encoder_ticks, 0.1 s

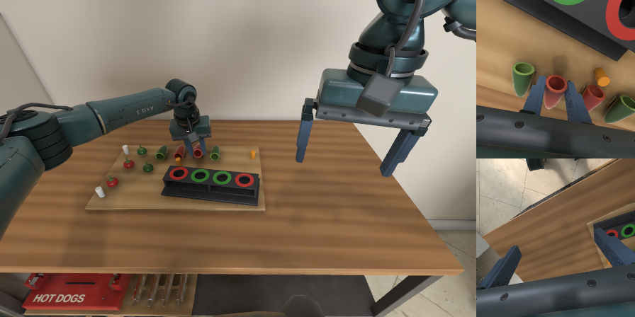R joints 114 27 -88 104 -66 97 -101, 387 -66 273, 0 0 -100, 0 100 0, 110. L joints 80 39 -85 66 -100 77 -133, 609 286 49, 16 -2 -99, -32 94 -7, 29. Torso joints 385. Base. Camera 111 21 482, 74 19 -65, 25 -97 0
3344,2359,1048,3231,1296,3154,894,110,2962,2490,1080,2798,914,2925,530,29,385,0,0,2048

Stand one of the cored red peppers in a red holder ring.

3344,2359,1048,3231,1296,3154,894,110,2968,2471,1110,2750,987,2977,557,28,385,0,0,2048
